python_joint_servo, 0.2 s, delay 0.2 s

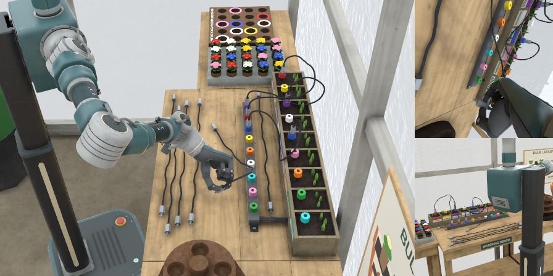R joints 45 94 -84 127 13 -69 26, 353 -486 131, -7 -84 -54, 91 17 -38, 3, tips 18 33 107, 19 56 108, 7 45 62, -10 43 56, -22 42 51. Torso joints 761. Base. Camera -40 -1353 1192, 28 69 -67, 92 -40 -3
arm.servo_j([0.790, 1.634, -1.462, 2.221, 0.232, -1.213, 0.451])
arm.gripper.move(0.003)
arm.move_thumb(0.018, 0.033, 0.107)
arm.move_index(0.019, 0.056, 0.108)
arm.move_middle(0.007, 0.045, 0.062)
arm.move_ring(-0.010, 0.043, 0.056)
arm.move_little(-0.022, 0.042, 0.051)
torso.move(0.761)
base.move(0.000, 0.000, 0.000)

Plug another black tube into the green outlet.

arm.servo_j([0.795, 1.419, -1.597, 2.079, -0.135, -1.512, 0.835])
arm.gripper.move(0.000)
arm.move_thumb(0.020, 0.049, 0.096)
arm.move_index(0.022, 0.036, 0.095)
arm.move_middle(0.007, 0.044, 0.063)
arm.move_little(-0.021, 0.042, 0.052)
torso.move(0.763)
